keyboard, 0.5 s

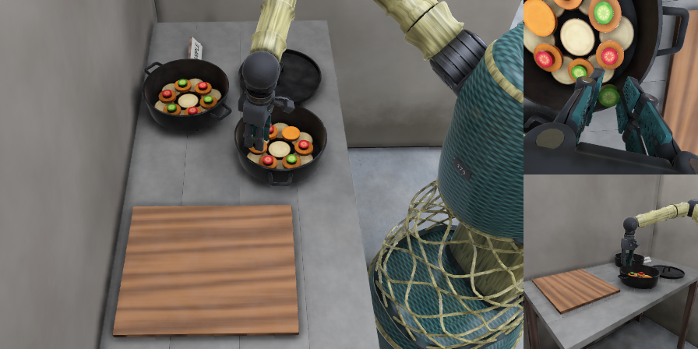R -12 1059 986, -5 100 2, -36 0 -93, 29. Base. Camera 1993, 0 78 63, 100 0 0

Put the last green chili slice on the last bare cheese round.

> d67 f1 w70 e5 x1
